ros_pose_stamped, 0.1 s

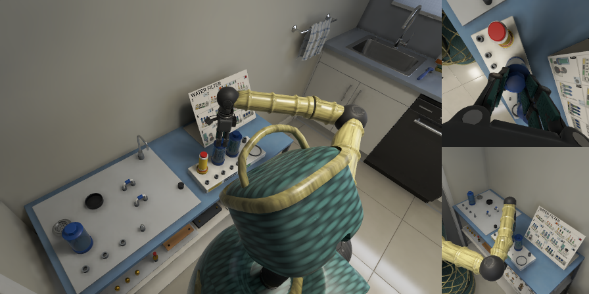R 646 -241 189, -1 -1 -100, 90 -43 0, 36. Camera -1 203 986, 56 -39 -73, -46 -88 11
pose: {position: {x: 0.6457, y: -0.2412, z: 0.1892}, orientation: {x: 0.847, y: 0.532, z: -0.008, w: 0.004}}
gripper: {position: 0.0359}

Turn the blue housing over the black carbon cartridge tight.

pose: {position: {x: 0.6485, y: -0.2364, z: 0.1879}, orientation: {x: 0.940, y: 0.340, z: 0.001, w: 0.001}}
gripper: {position: 0.0216}
